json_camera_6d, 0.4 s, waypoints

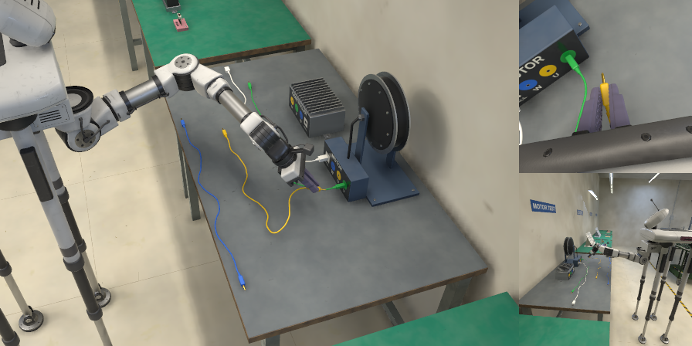R 158 38 1614, 64 61 46, -12 67 -73, 11. Base. Camera 1222, -1 -73 -69
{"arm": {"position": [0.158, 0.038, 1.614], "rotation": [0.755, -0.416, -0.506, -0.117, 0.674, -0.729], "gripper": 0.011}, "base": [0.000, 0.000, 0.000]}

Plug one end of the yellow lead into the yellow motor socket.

{"arm": {"position": [0.187, 0.007, 1.676], "rotation": [0.744, -0.578, -0.334, 0.195, 0.666, -0.720], "gripper": 0.000}, "base": [0.000, 0.000, 0.000]}
